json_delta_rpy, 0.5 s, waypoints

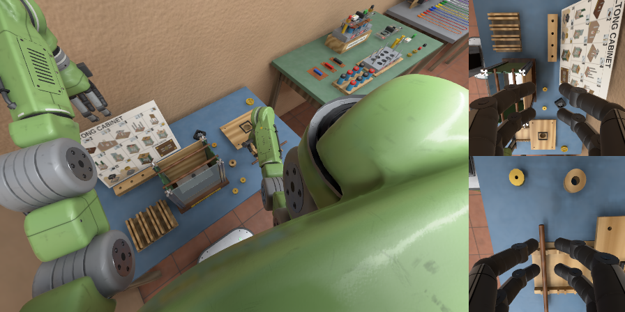R 409 -385 866, -2 1 -100, 100 1 -2, 19, tips 18 -17 147, 18 17 147, -18 17 147, -18 -17 147. L 630 86 1249, 0 0 -100, 100 -1 0, 28, tips 19 22 146, 18 -22 147, -18 -22 147, -18 22 147. Base. Camera 88 -37 1668, 39 -26 -88, -56 -83 0

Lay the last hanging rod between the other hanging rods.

{"right": {"position": {"x": -11.7, "y": -45.6, "z": -56.6}, "rotation": {"roll": -0.5, "pitch": -0.8, "yaw": 0.0}, "thumb": {"thumb_x": 0.0, "thumb_y": 0.6, "thumb_z": 0.0}, "index": {"index_x": 0.0, "index_y": -0.8, "index_z": -0.1}, "middle": {"middle_x": 0.0, "middle_y": 0.1, "middle_z": 0.0}, "ring": {"ring_x": 0.0, "ring_y": -0.1, "ring_z": 0.0}}, "left": {"position": {"x": 0.0, "y": -0.5, "z": -0.1}, "rotation": {"roll": 0.1, "pitch": 0.1, "yaw": 0.0}, "thumb": {"thumb_x": 0.0, "thumb_y": 0.1, "thumb_z": 0.0}, "index": {"index_x": 0.0, "index_y": -0.1, "index_z": 0.0}, "middle": {"middle_x": 0.0, "middle_y": -0.1, "middle_z": -0.1}, "ring": {"ring_x": 0.0, "ring_y": 0.1, "ring_z": -0.1}}, "base": {"forward": -0.1, "left": 0.0, "turn_left": 0.0}}
